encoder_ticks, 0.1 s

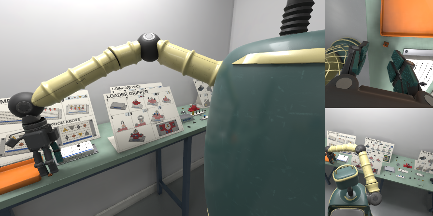R joints 117 -16 59 75 131 69 12, 649 349 933, -6 -8 -99, 88 -48 -1, 55. Torso joints 602. Base. Camera 35 418 1276, 64 -72 -28, -75 -66 -2
3376,1868,2718,2906,3537,2836,2186,55,602,0,0,2048

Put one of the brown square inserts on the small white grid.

3353,1868,2719,2901,3515,2835,2193,49,603,0,0,2048
